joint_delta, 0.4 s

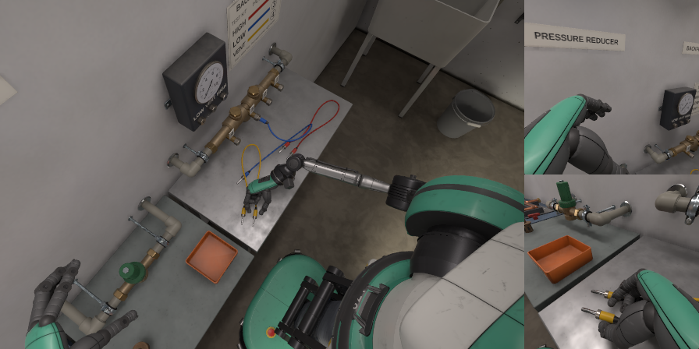R joints 2 30 -16 85 80 -55 -22, 396 -149 22, -28 56 -78, 90 43 -1, 13, tips 15 27 124, 15 66 125, 6 43 74, -10 40 66, -22 39 60. L joints 15 54 13 121 89 -59 26, 458 224 488, 21 -73 -65, -91 9 -40, 96, tips 15 12 123, 21 -106 124, 4 -106 125, -13 -107 122, -28 -104 102. Torso joints 407. Base. Camera 273 119 990, 17 -37 -91, -83 -55 7

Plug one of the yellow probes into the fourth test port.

R505490497475505504477499t500500500i500500500m500500500r500500500l500501500 L500500500500500500500500 B500500500
